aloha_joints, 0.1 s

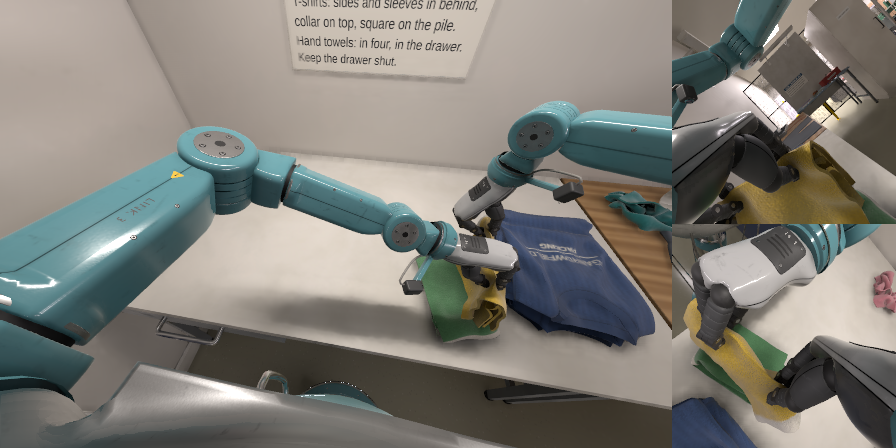R joints 107 42 -108 94 100 -76 -40, 479 -247 1013, 0 -54 -84, 0 84 -54, 2, tips 16 30 126, 21 47 125, 3 47 125. L joints 90 0 -109 89 115 1 -31, 363 -246 1011, -1 -57 -82, 0 82 -57, 4, tips 14 -31 124, 21 -48 125, 3 -51 128. Torso joints 344. Base. Head 10 50. Camera 132 12 1395, 63 11 -77, 17 -98 0
[1.572, 0.005, -1.900, 1.558, 2.010, 0.015, -0.533, 0.04, 0.014, -0.031, 0.124, 0.021, -0.048, 0.125, 0.003, -0.051, 0.128, 1.865, 0.727, -1.882, 1.640, 1.751, -1.326, -0.700, 0.02, 0.016, 0.030, 0.126, 0.021, 0.047, 0.125, 0.003, 0.047, 0.125, 0.344, 0.000, 0.000, 0.000, 0.176, 0.873]

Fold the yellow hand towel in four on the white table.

[1.571, 0.003, -1.900, 1.556, 2.010, 0.016, -0.532, 0.01, 0.020, -0.069, 0.106, 0.017, -0.023, 0.111, 0.006, -0.033, 0.117, 1.865, 0.727, -1.882, 1.640, 1.751, -1.326, -0.702, 0.00, 0.020, 0.074, 0.105, 0.018, 0.023, 0.110, 0.006, 0.035, 0.118, 0.344, 0.000, 0.002, 0.000, 0.175, 0.873]
